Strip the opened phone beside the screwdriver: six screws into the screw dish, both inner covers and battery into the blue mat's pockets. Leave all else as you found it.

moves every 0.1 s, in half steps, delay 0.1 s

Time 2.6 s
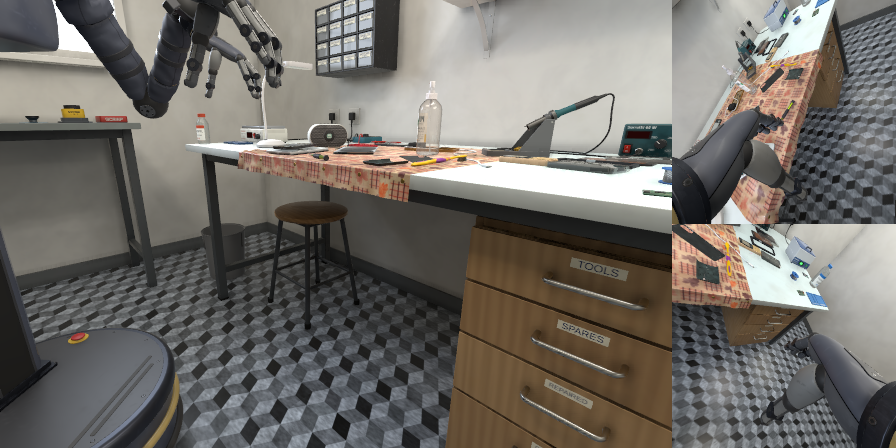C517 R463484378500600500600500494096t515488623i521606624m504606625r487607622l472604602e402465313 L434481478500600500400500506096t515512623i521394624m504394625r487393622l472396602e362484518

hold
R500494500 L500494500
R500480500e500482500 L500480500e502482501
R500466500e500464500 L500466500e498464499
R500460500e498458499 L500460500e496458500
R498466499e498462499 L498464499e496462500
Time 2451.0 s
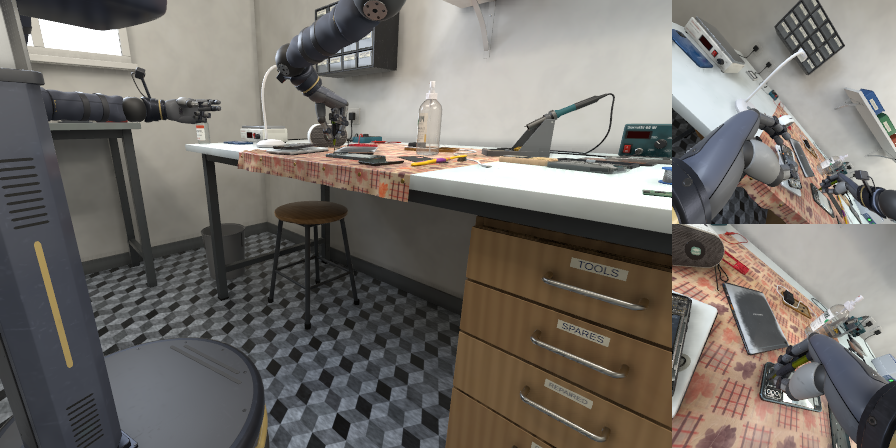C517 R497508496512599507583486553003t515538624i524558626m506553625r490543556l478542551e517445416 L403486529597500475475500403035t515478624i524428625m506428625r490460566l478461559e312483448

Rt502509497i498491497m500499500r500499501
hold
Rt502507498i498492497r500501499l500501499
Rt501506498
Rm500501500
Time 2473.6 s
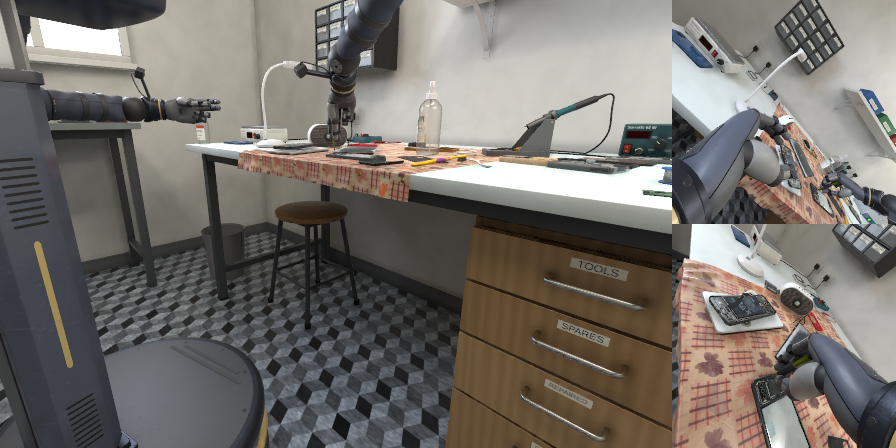C517 R498508496499599515495485599000t515540623i525558625m506551624r490543556l478542551e528426400 L403486529597500475475500403035t515478624i524428625m506428625r490460566l478461559e312483448

R497510501497520501500t500499500i500502500m500502500e496516502
R497510501497538501500t500498500i500503500m500504500e492536502
R496510500499560502500t500497500i500504500m500505500e486552507
R494510498499578502500t500492500i500508500m500513501r500499502l500499501
R496510500500584500500t501492500i500505500m501514501r500500504l501497503
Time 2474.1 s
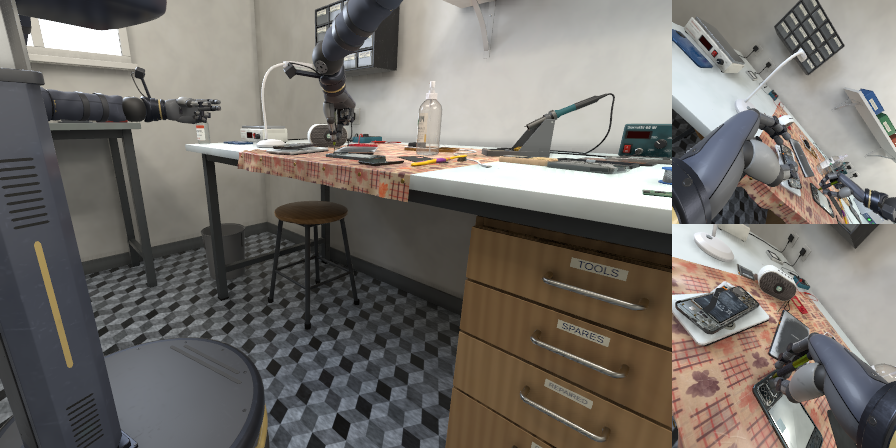C517 R498508496503599513530486594008t514535624i525562625m505555624r490543556l478542551e527432401 L403486529597500475475500403035t515478624i524428625m506428625r490460566l478461559e312483448

R496510502498586499500i499502500m501512501r500499505l500499504
R496510502498586499500m501504500r500497505l501499503e456546572
R496510502498584499500m500499500r500497504l500501504e451540576
R499510502498584499500t500499501r500498503l501499504e445540574
R496510502497584501500r500500502l501499504e440540568
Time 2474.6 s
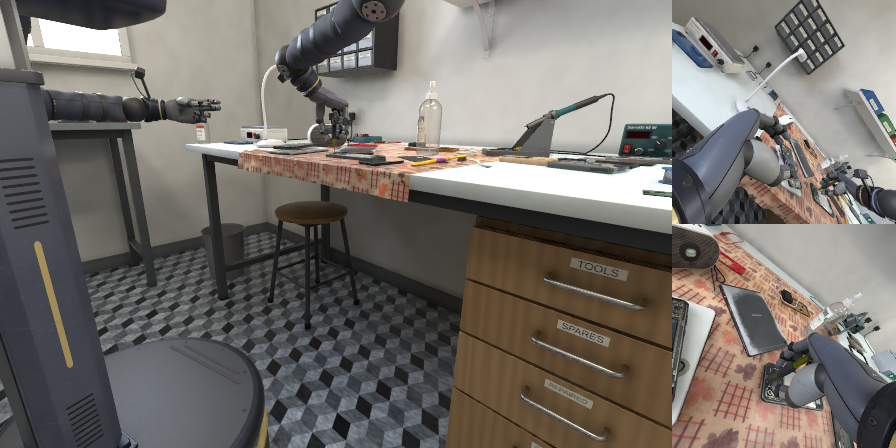C517 R497508497512599508589486544023t515528624i524566625m506567625r490540563l478540556e517445416 L403486529597500476476500403035t515478624i524428625m506428625r490460566l478461559e312483448

R496510502497570501500r500500502e445532555
R497510501498552499500l500500501e458522540
R500510500498528499500r500501501
hold
R501510498499502502500
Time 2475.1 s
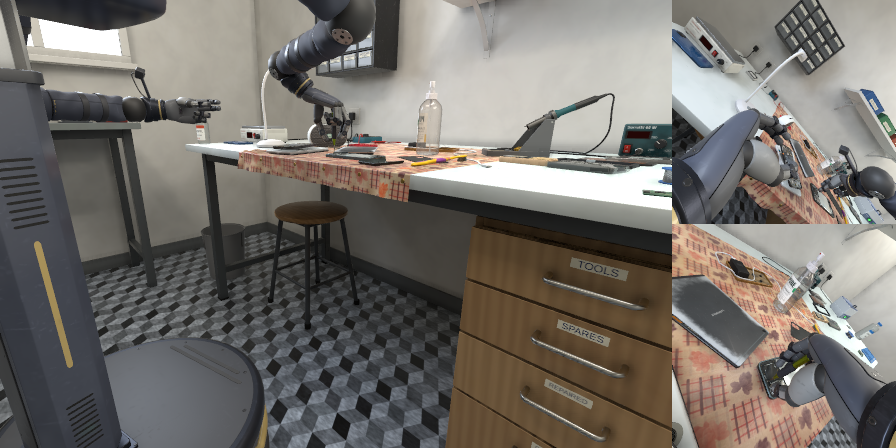C517 R496508497514599501599486498023t515527625i524566625m506566625r490540566l479539559e505452429 L403486529597500475475500403035t515478624i524428625m506428625r490460566l478461559e312483448

hold
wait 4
Rt500506500i500495500m500496500
hold
Rt500506500i500495500m500496500
Rt500505500i500495500m500496500
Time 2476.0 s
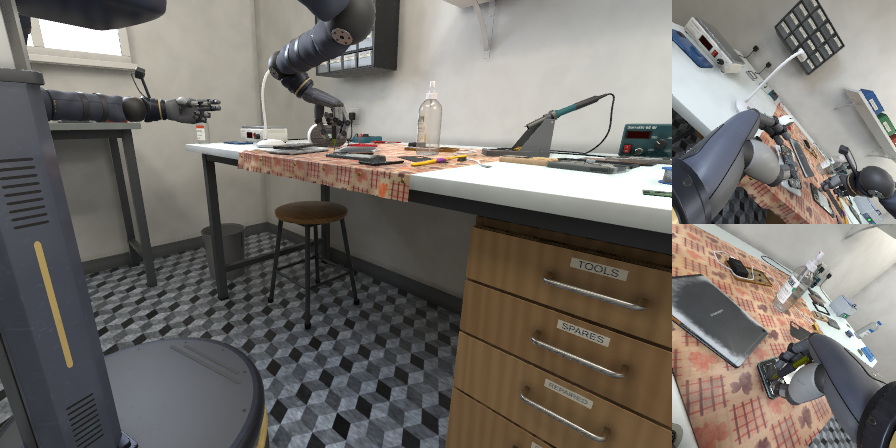C517 R496508497514599501599486498016t515531625i524562625m506563625r490540566l479539559e505452429 L403486529597500475475500403035t515478624i524428625m506428625r490460566l478461559e312483448

Rt500505500i500495500m500496500
Rt500505500i500495500m500496500
Ri499500500m500495501
Rt500500499m500495500
Rt500504499i499497499m500500499
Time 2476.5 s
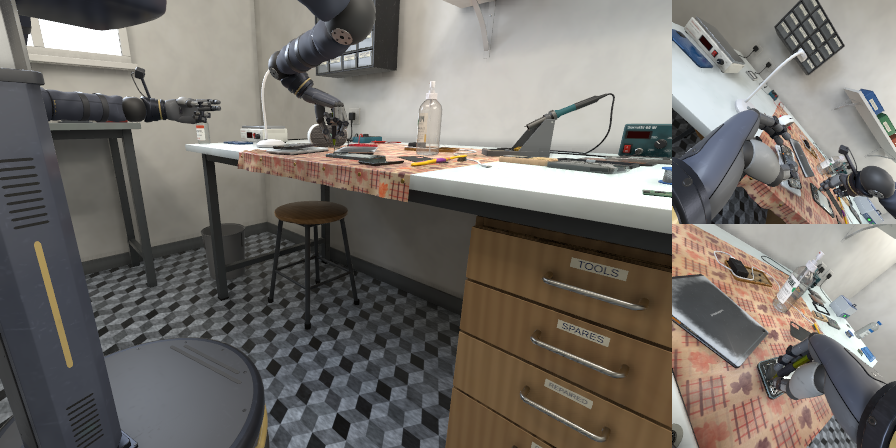C517 R496508497514599501599486498006t515536625i524558626m506558626r490540566l479539559e505452429 L403486529597500475475500403035t515478624i524428625m506428625r490460566l478461559e312483448

Rt501511497i499492498m500498498r500500499l500500499
Rt502518494i499489496m500495496r500500497l501500497
Rt502521492i498488496m499492496
R501512498r500500497
R502516497r500500497l501501498
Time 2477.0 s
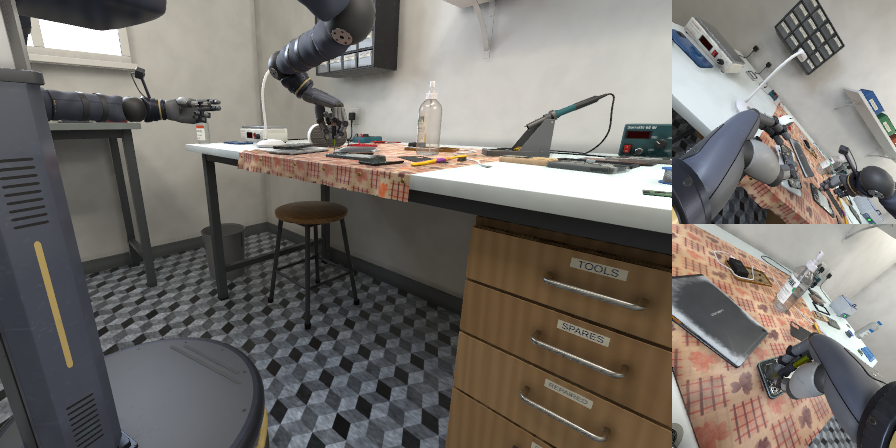C517 R496508497514599501599486498003t515538625i524557626m506556624r490540563l479539557e505452429 L403486529597500475475500403035t515478624i524428625m506428625r490460566l478461559e312483448

R502518497499498502500m500495498l501500498
R502518497499494502500m501496499r500500497l500500498
R504518498497488501500l500500498
R502518497497484501500i497488495r500501497l500500498
R502518497499480502500
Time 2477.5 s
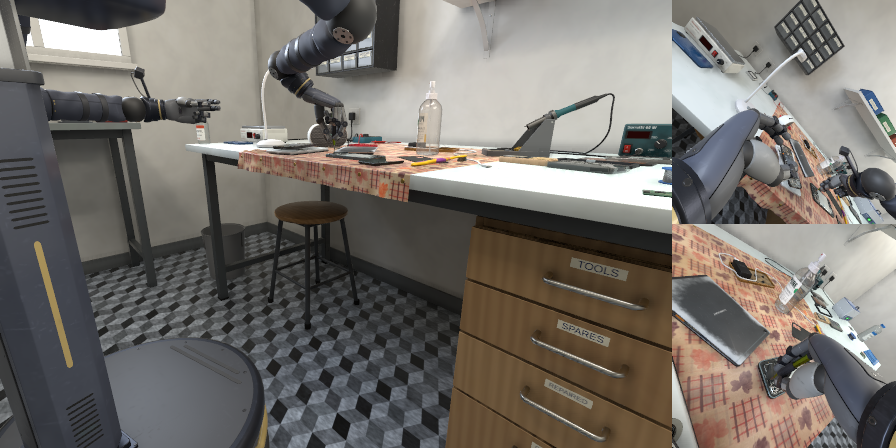C517 R496508497514599502599486502002t515539624i524557626m506554624r490540560l479539554e506452428 L403486529597500475475500403035t515478624i524428625m506428625r490460566l478461559e312483448

R504518498499476502500r500501498l500501498
R503518495497472501500
R503518495497470501500
R502518497499466502500m500497498r499501499l500501499e523488475
R502518497499464502500e526484471
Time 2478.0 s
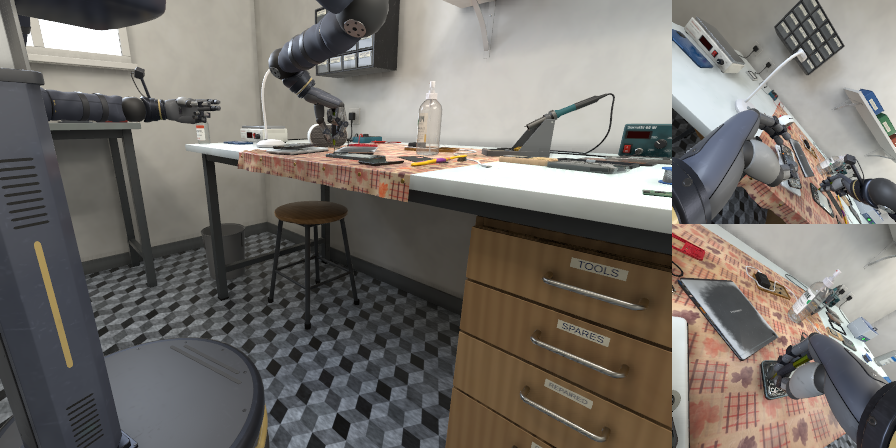C517 R496508497513599505596486525002t515539624i524557626m506553624r490541557l479541552e511450423 L403486529597500475475500403035t515478624i524428625m506428625r490460566l478461559e312483448

R502518497497464501500
R502518497497464501500r500501499
R503518495499462502500
R503518495499462502500
R502518497499462502500
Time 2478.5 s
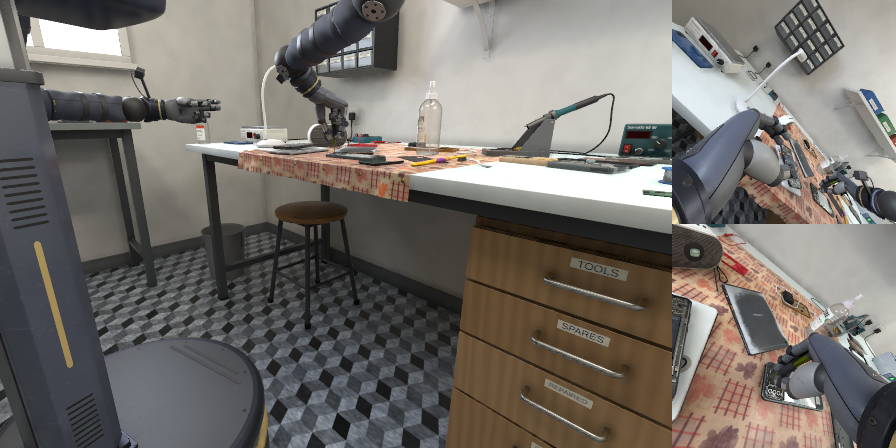C517 R497508496511599509582486555002t515539624i524557626m506554624r490542556l478541551e518445415 L403486529597500475475500403035t515478624i524428625m506428625r490460566l478461559e312483448

R502518497497464501500e519482470
R502518497497464501500e517480473
R502518497499462502500
R503518495499462502500m500498499
R502518497497462501500
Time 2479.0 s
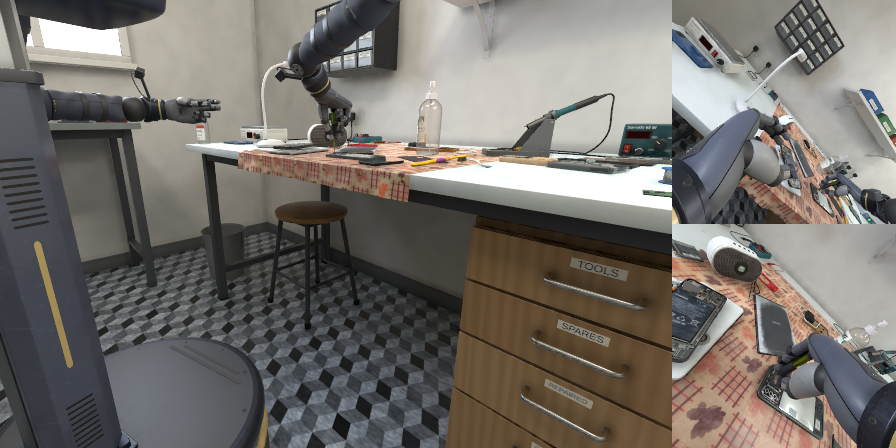C517 R497508496508599513558485580002t515539624i524557626m506554624r490543556l478541551e523440407 L403486529597500475475500403035t515478624i524428625m506428625r490460566l478461559e312483448

R502518497496464502500
R502518497498464503500
R504518498499464502500
R502518497497464501500
R502518497497468501500e508478495
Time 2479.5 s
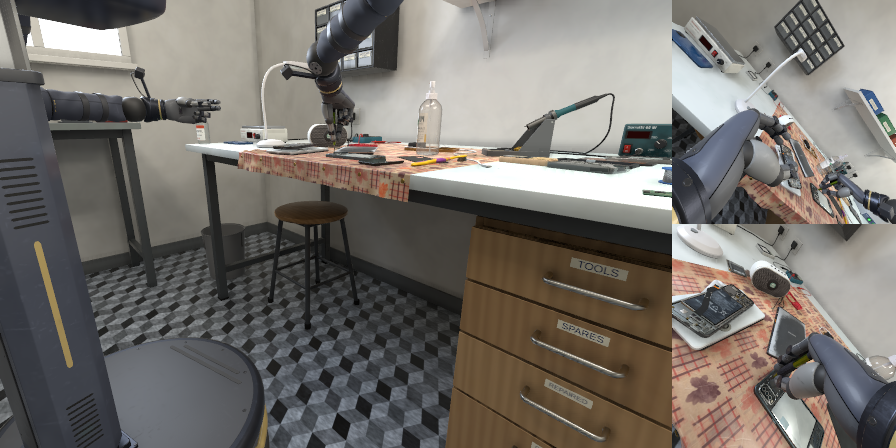C517 R497508496503599514528485595002t515539624i524557626m506554624r490543556l478541551e526435400 L403486529597500475475500403035t515478624i524428625m506428625r490460566l478461559e312483448

R502518497499472502500
R502518497497474501500
R502518497497478501500
R502518497496482502500
R502518497497486501500
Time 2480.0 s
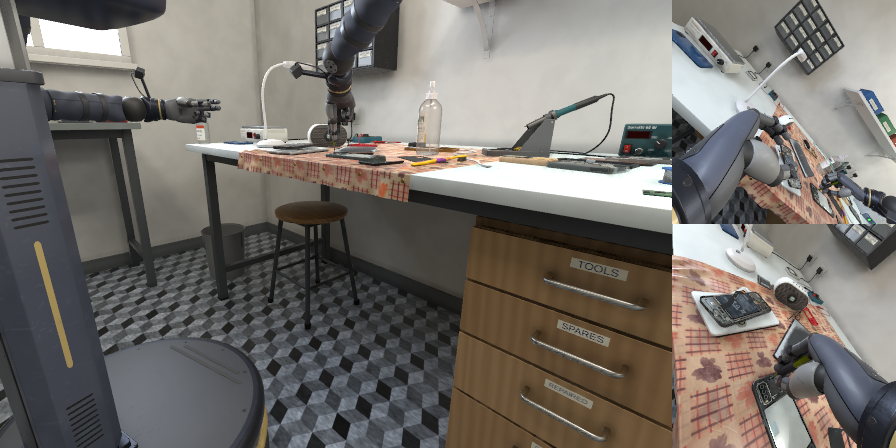C517 R498508496500599515502485599002t515539624i524557626m506554624r490543556l478541551e528428400 L403486529597500475475500403035t515478624i524428625m506428625r490460566l478461559e312483448

R501518498499492502500
hold
hold
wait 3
Ri497486495
hold
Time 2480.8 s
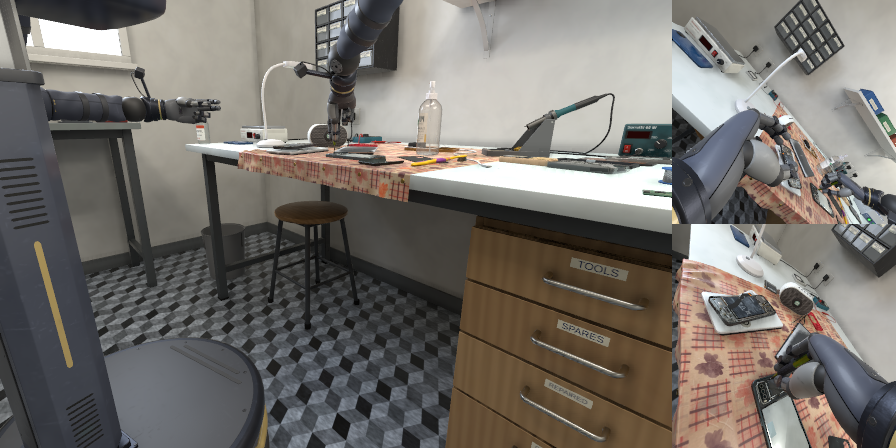C517 R498508496499599515496485599002t515539624i524558626m506554624r490543556l478541551e528426400 L403486529597500475475500403035t515478624i524428625m506428625r490460566l478461559e312483448

hold
hold
hold
hold
hold
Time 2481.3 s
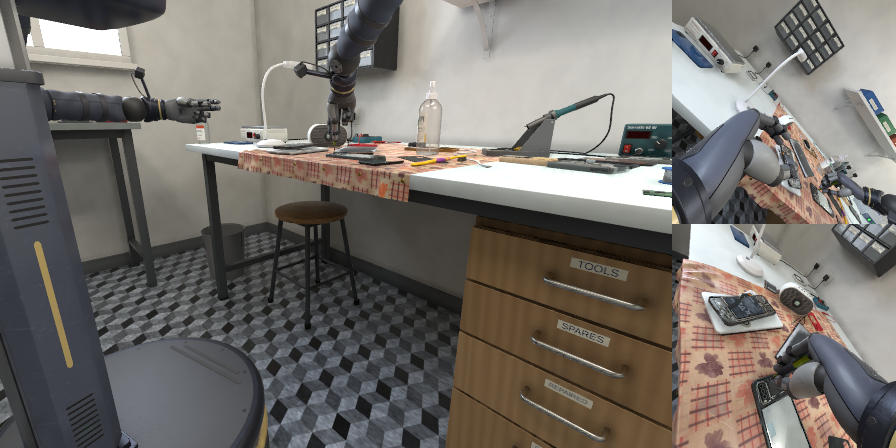C517 R498508496498599515496485599002t514539624i525557626m506555624r490543556l478541551e528426400 L403486529597500475475500403035t515478624i524428625m506428625r490460566l478461559e312483448

hold
hold
R501512498t502511496i498492497m500498500
R500510500497502501500t500502500i500499500m500499500
R499510502497518501500t500499500i500501500m500501500
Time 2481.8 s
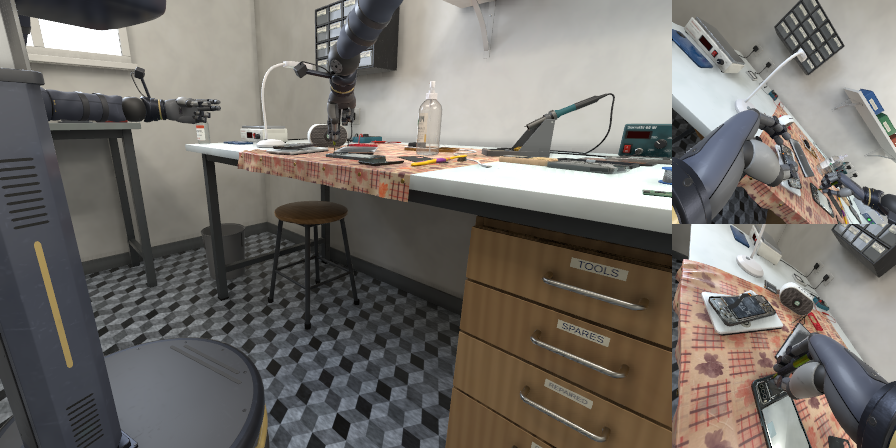C517 R498508496498599515496485599002t514539624i525557626m506555624r490543556l478541551e528426400 L403486529597500475475500403035t515478624i524428625m506428625r490460566l478461559e312483448

R497510501497540501500t500498500i500503500m500503500
R497510498498562499500t500497500i500504500m500504500e486554503
R497510498500576500500t501494500i500506500m500507500r500499501l500499501e479554525
R497510501500584500500t501492499i499507499m500511500r500497503l501498503e471554545
R496510502500586500500m500508500r500498506l501498505e463552562
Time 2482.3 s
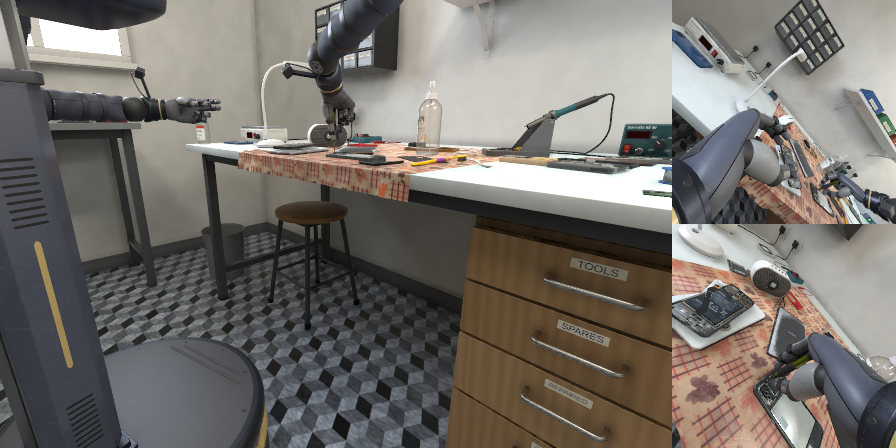C517 R497508496504599513537486592011t514534625i525561626m506560624r490542556l478541551e526436402 L403486529597500475475500403035t515478624i524428625m506428625r490460566l478461559e312483448

R496510502498586499500t501496500i499502500m500503501r500499504e457548570
R496510502497586501500r500500503e450546575
R496510502497584501500r500501504l500500503e443542573
R496510502498582499500m500499500l500500504e440538568
R497510501498570499500l500500503e445532555
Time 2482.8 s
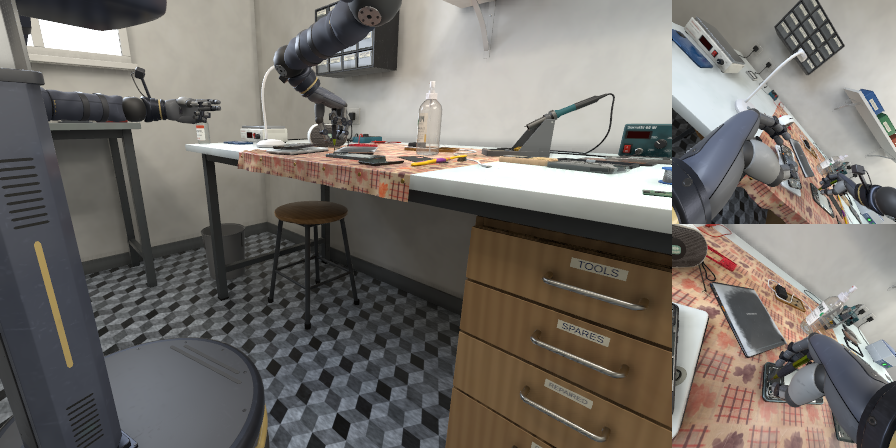C517 R497508497512599507592487536023t515528624i524566626m506566625r490540562l479539556e514448420 L403486529597500475475500403035t515478624i524428625m506428625r490460566l478461559e312483448

R499510502497552501500r500500502e458522540
R500510500497528501500
Rr500499501
hold
hold
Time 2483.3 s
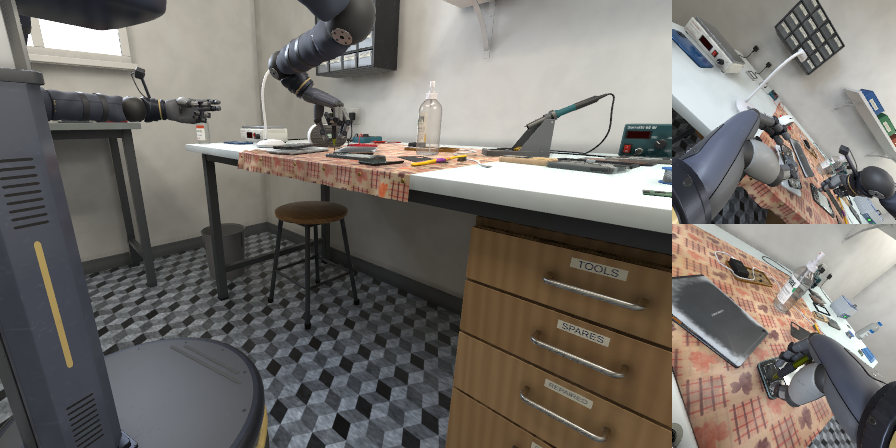C517 R497508497514599501599486498023t515528625i524566626m506566625r490541566l478539559e505452429 L403486529597500475475500403035t515478624i524428625m506428625r490460566l478461559e312483448

hold
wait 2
Rt500506500i500494500m500495500
hold
Ri499493500m500495500
Rt500505500i499493500m500495500
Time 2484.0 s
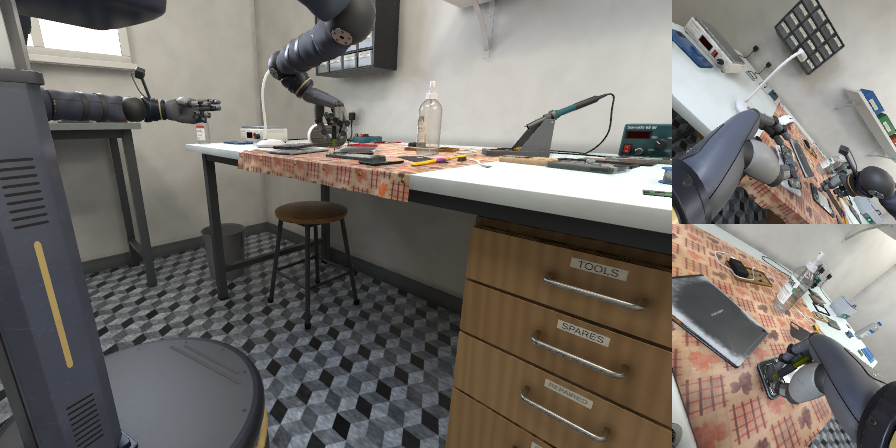C517 R497508497514599501599486498014t515532625i524561626m506562625r490540566l478539559e505452429 L403486529597500475475500403035t515478624i524428625m506428625r490460566l478461559e312483448

Rt500505500i500493500m500495500
Rt500505500i500498499m500495500
Rm500495500
Rt500502499i499494498m500499499
Rt501509497i498490498m500497498r500500499l501500499
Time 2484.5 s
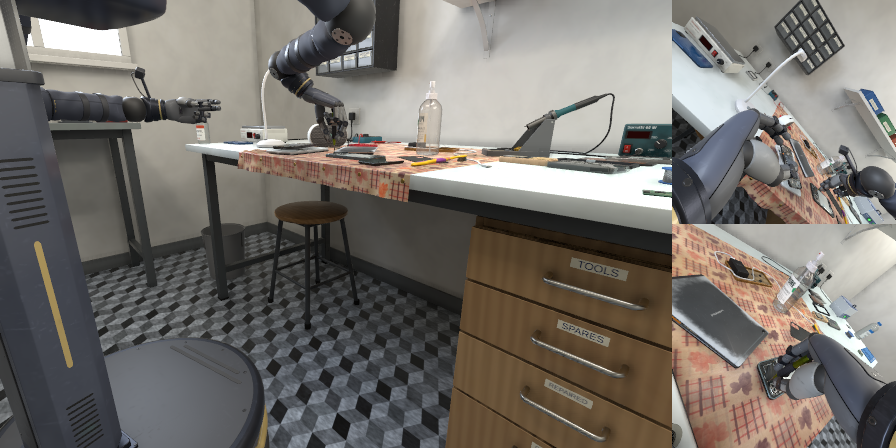C517 R497508497514599501599486498006t515536625i524558626m506556626r490540566l478539559e505452429 L403486529597500475475500403035t515478624i524428625m506428625r490460566l478461559e312483448

Rt501516494i497487496m500494496r500500497l501500497
Rt502520492i497486495m499491495
Ri497487495m499492496r500500497
R499512497r500500497l501501498
R499516497t503518493l501501498
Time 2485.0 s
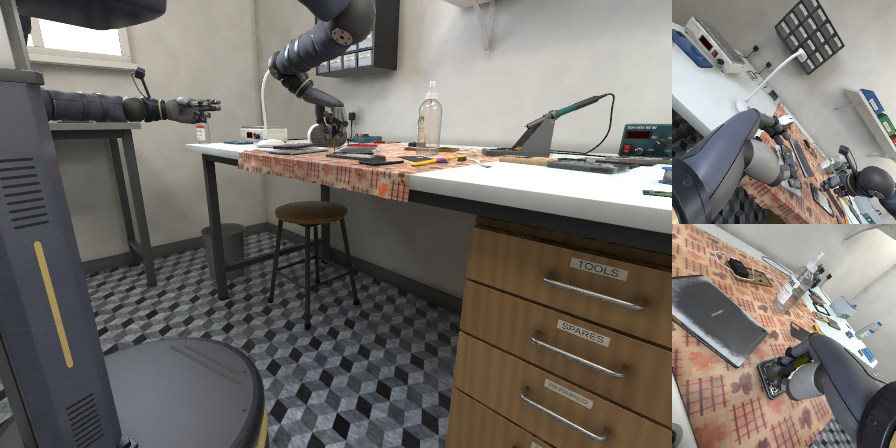C517 R497508497514599501599486498002t514538624i525555626m506555624r490540563l479539556e505452429 L403486529597500475475500403035t515478624i524428625m506428625r490460566l478461559e312483448

R502518497499498502500r500500497l500500498
R502518497499494502500r500500497l500500498
R500518496497488501500
R500518496497484501500r500501498l500501498
R503518495499482502500
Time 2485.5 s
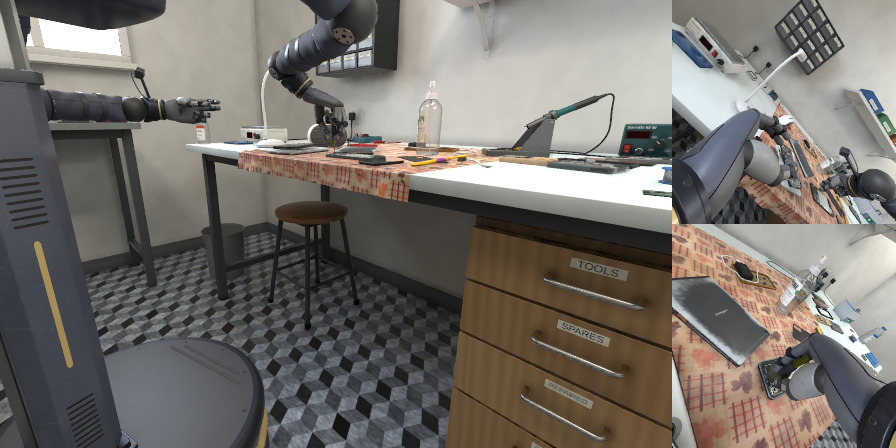C517 R496508497514599503599485504002t514538624i525555626m506554624r490540559l479540553e506452428 L403486529597500475475500403035t515478624i524428625m506428625r490460566l478461559e312483448

R503518495498478503500
R503518495496472502500r500501498l500501499
R502518494497468501500
R502518494497466501500
R502518494497466501500r499502499e525484473
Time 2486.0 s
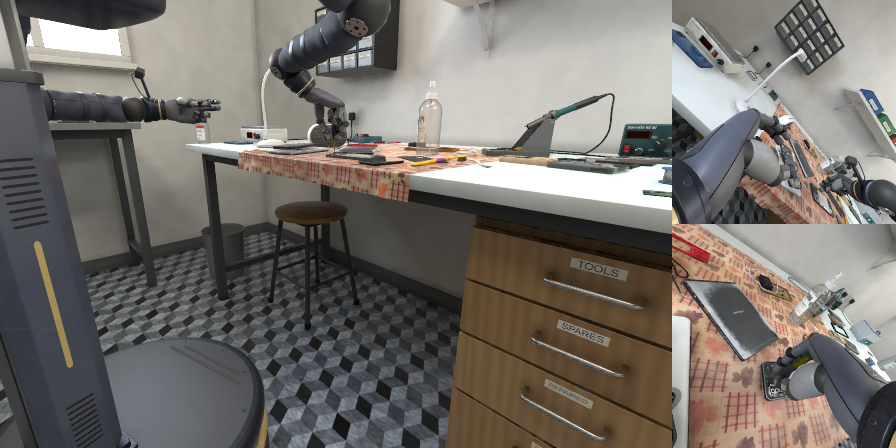C517 R496508497513599506595485528001t515538624i525555626m506554624r490541556l478541551e511450422 L403486529597500475475500403035t515478624i524428625m506428625r490460566l478461559e312483448

R502518494497464501500
R503518495497462501500
R503518495496462502500
R503518495496464502500
R503518495499464502500
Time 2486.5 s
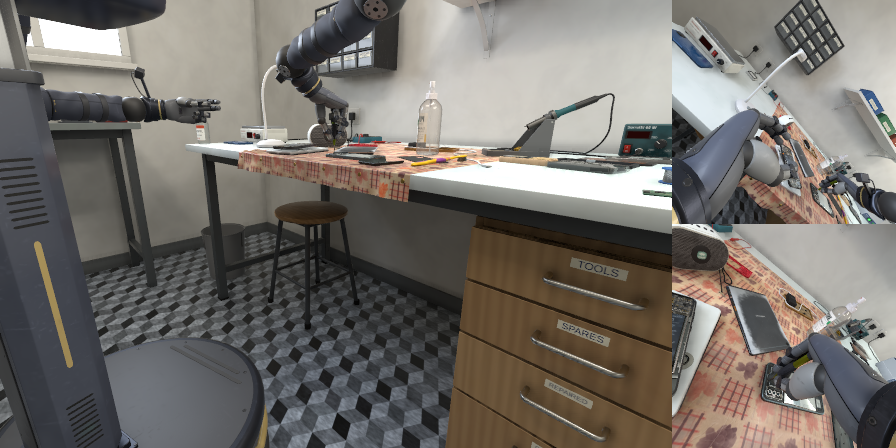C517 R497508497511599510580485559001t515538624i525555626m506554624r490543556l478542551e518445415 L403486529597500475475500403035t515478624i524428625m506428625r490460566l478461559e312483448

R502518494499464502500
R502518494497462501500e518480471
R503518495497462501500
R503518495497464501500
R503516495497464501500
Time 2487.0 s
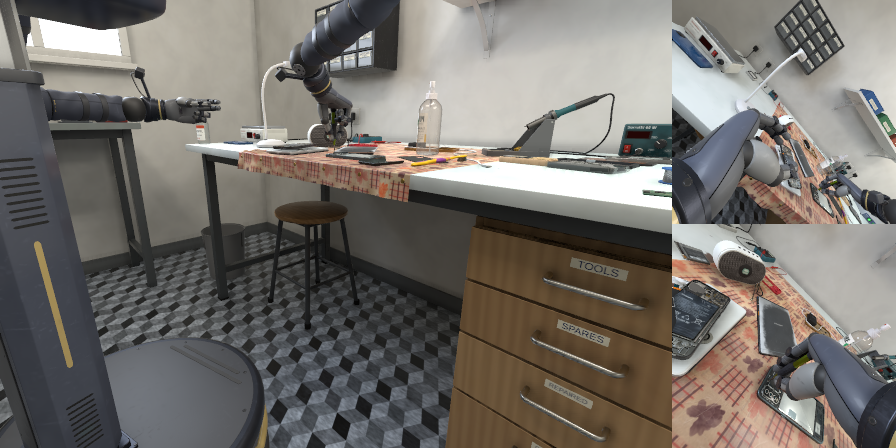C517 R497508496508599513555485582001t515538624i525555626m505554624r490543556l478542551e523440407 L403486529597500475475500403035t515478624i524428625m506428625r490460566l478461559e312483448

R505518496496462502500
R505518496496462502500
R503516495499464502500
R503518495499466502500
R505518496497470501500e507478497
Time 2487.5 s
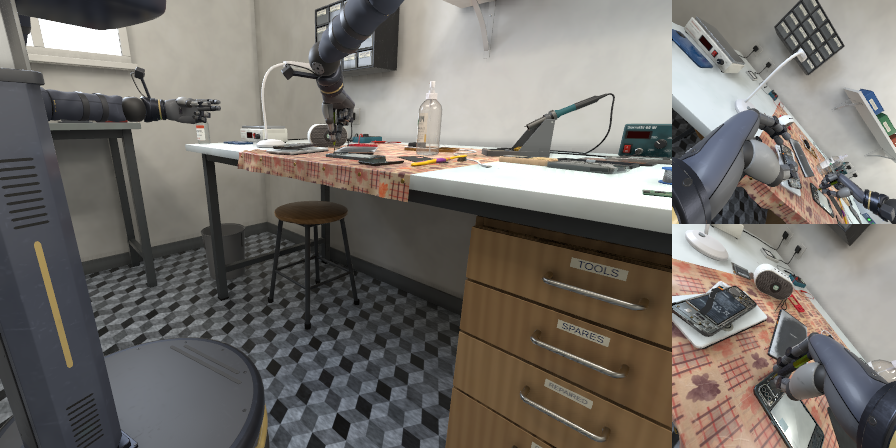C517 R497508496503599515524485596001t515538624i525555626m505554624r490543556l478542551e526435400 L403486529597500475475500403035t515478624i524428625m506428625r490460566l478461559e312483448

R505516496497472501500
R504518498497474501500
R502518497497478501500
R503518495497484501500
R505518496497488501500
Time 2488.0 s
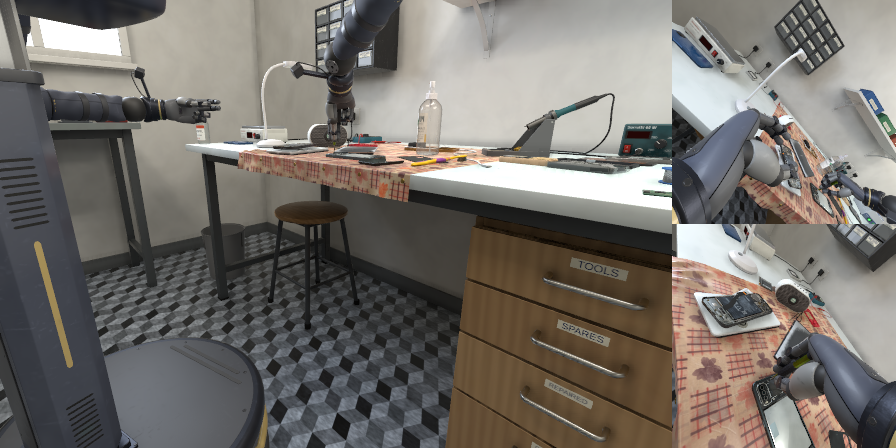C517 R497508496499599515501485599001t515538624i525555626m505554624r490543556l478542551e528428400 L403486529597500475475500403035t515478624i524428625m506428625r490460566l478461559e312483448

R502516497497492501500
R502516497497496501500
hold
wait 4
R501512498t502515494i497490496m500495497r500500501
R501510498497502501500t501505497i498498498m501502499r500498503l500500502
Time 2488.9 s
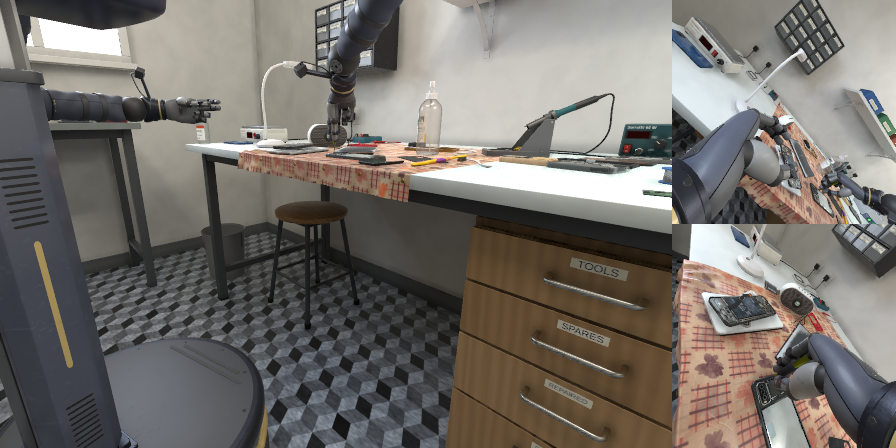C517 R498508496498599515496485599001t515538624i525555626m505554624r490543556l478542551e528426401 L403486529597500475475500403035t515478624i524428625m506428625r490460566l478461559e312483448

R500510500497518501500t500494500i500507499m501509501r500499505l501497505
R498510499498540499500t500490500i500510499m501511501r500498505l501498505
R498510499498562499500t500489501i500510499m500510501r500499504l500499503e485556505
R498510499500578500500t500493501i499506500m500505501r500500502l500500502e478554526
R497510501500584500500t500498500i499502500m500501500r500500502l500500502e471554545
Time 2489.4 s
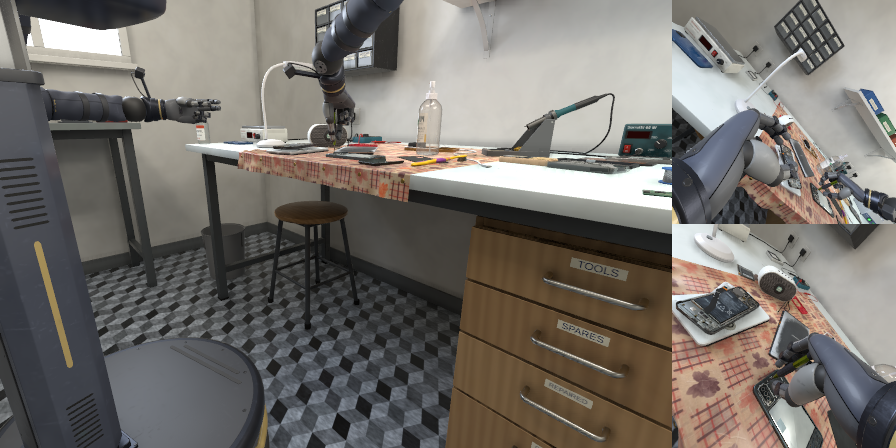C517 R497508496503599514530486594022t515528624i524566625m506566625r490541562l478539556e527433400 L403486529597500475475500403035t515478624i524428625m506428625r490460566l478461559e312483448

R496510502498586499500r500500502e464552560
R496510502497586501500t500501500i500499500r500500502l501500502e457548570
R497510501497586501500r500500502e451546573
R497510501498584499500e443544573
R496510502498582499500e440538568
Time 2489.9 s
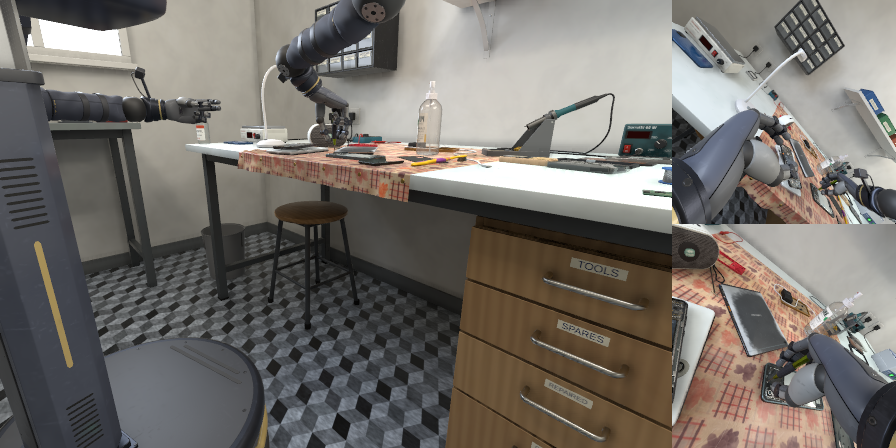C517 R497508497511599508589486543023t515528624i524566625m506566625r490541565l479539559e517446416 L403486529597500475475500403035t515478624i524428625m506428625r490460566l478461559e312483448

R498510503498570499500
R498510503497552501500
R498510499497528501500
hold
R501510498500502500500
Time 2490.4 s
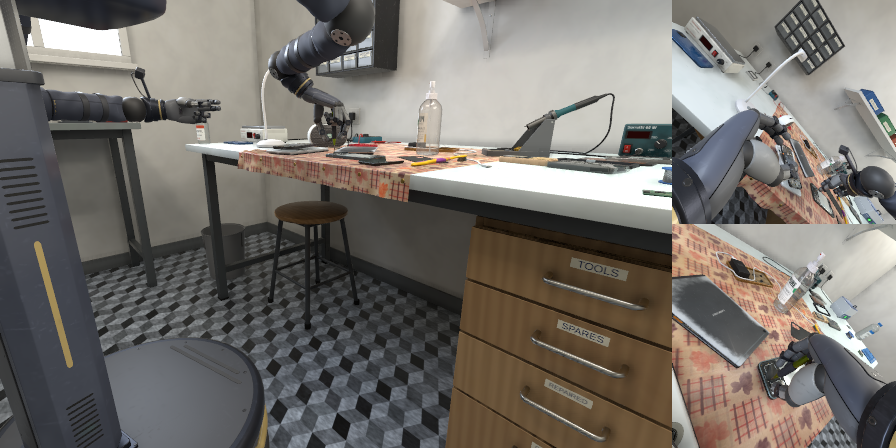C517 R496508498514599501599486498023t515528624i524566625m506566625r490541565l479539559e505452429 L403486529597500475475500403035t515478624i524428625m506428625r490460566l478461559e312483448

hold
hold
hold
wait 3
Rt500504500i500497500m500496500
Rt500505500i500496500m500495500
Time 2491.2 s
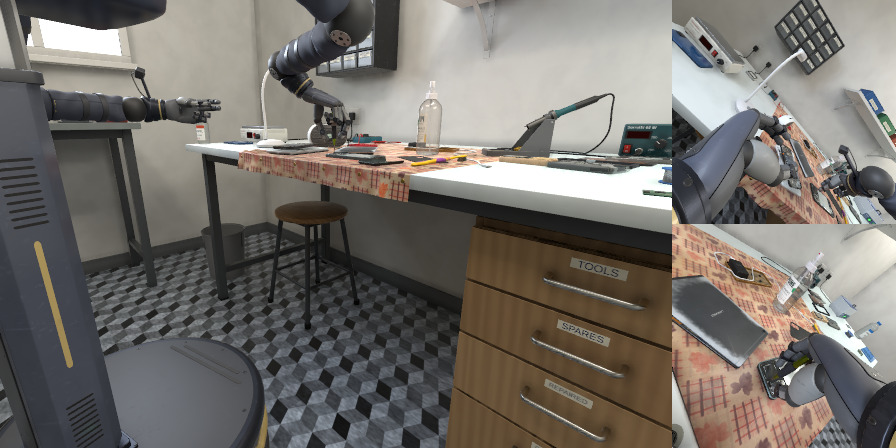C517 R497508498514599501599486498023t515528624i524566625m506566625r490541565l479539559e505453429 L403486529597500475475500403035t515478624i524428625m506428625r490460566l478461559e312483448

Ri500496500
Rt500504500i500496500m500495500
Rt500504500i500496500m500495500
Rt500504500i500496500m500495500
Rt500504500i500496500m500495500
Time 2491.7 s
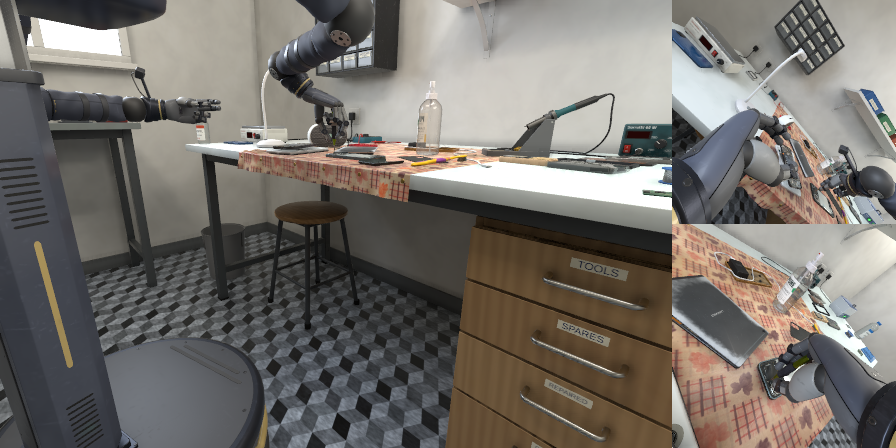C517 R497508498514599501599486498009t515535624i524560625m506558625r490541565l479539559e505453429 L403486529597500475475500403035t515478624i524428625m506428625r490460566l478461559e312483448

Rt500505500m500501500
Rt500503499i499499500m500498499
Rt501510496i499496498m499495497r500500498l500500499
Rt502516494i498492497m499490496r500500497l500500497
Rt502517493i498491496l501500497
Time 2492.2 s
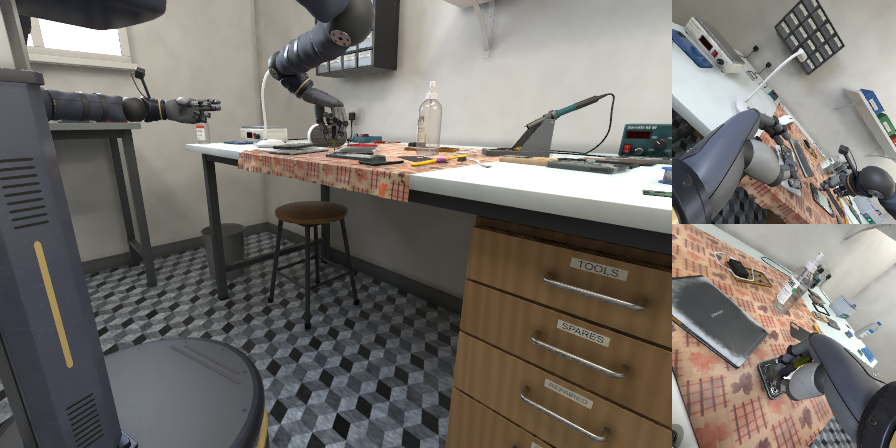C517 R496508498514599501599486498005t515538624i524558625m506557625r490541564l479539559e505453429 L403486529597500475475500403035t515478624i524428625m506428625r490460566l478461559e312483448

Rt502517493r500500497
R501512498i498491497r500500497l501501498
R502516497l500500498
R502516497499496502500r500500497l500500498
R500516496499490502500l500500498
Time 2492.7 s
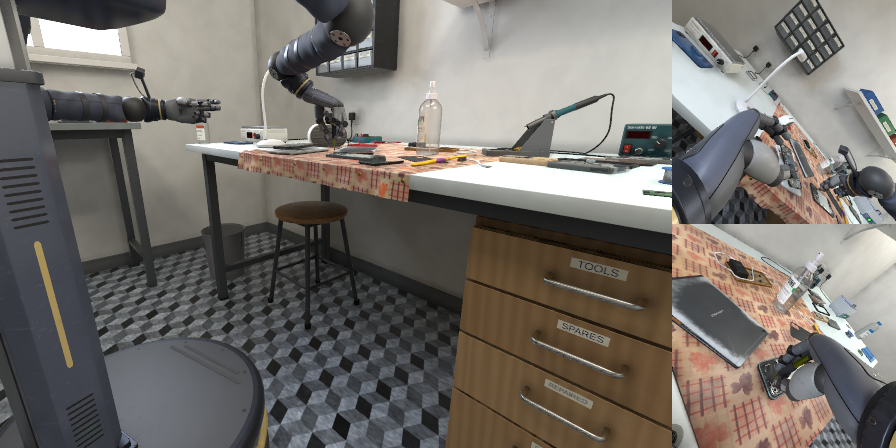C517 R497508497514599502599486498003t515538624i523558625m506555625r490541560l479540555e505453429 L403486529597500475475500403035t515478624i524428625m506428625r490460566l478461559e312483448

R500516496497484501500
R502516497497480501500t501517494r500501498l500501498
R502516497497476501500
R502516494499472502500
R502516494499468502500r500501499l500501499e525488476
